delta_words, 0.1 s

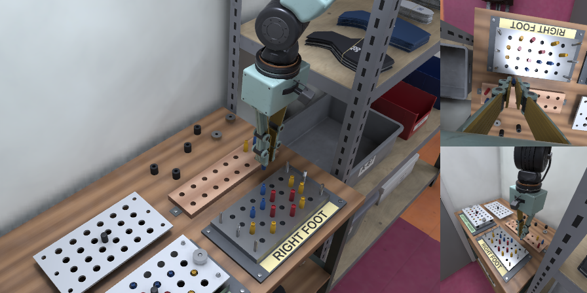R 117 731 775, -2 100 1, -71 -1 -70, 10. Base. Camera 1688, 1 68 74, 100 -1 0

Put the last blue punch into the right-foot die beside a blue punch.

R right 18 down 10 near 26 tipright 1 close 2 B500500500
